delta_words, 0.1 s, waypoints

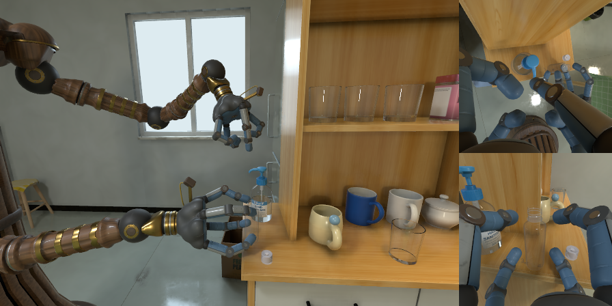R 41 301 523, 100 0 10, 7 71 -70, 79, tips 0 -49 179, 49 0 179, 0 49 179, -49 0 179. L 56 139 674, 39 84 -39, 46 -54 -70, 15, tips 0 0 179, 34 0 132, 0 -34 132, -34 0 132. Camera 372, 0 23 97, 100 2 0

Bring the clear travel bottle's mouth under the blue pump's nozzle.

R right 6 away 1 tipaway 0 open 1i500500500m500500500r500500500 L right 0 open 1t500500500i500500501m500500501r500500500
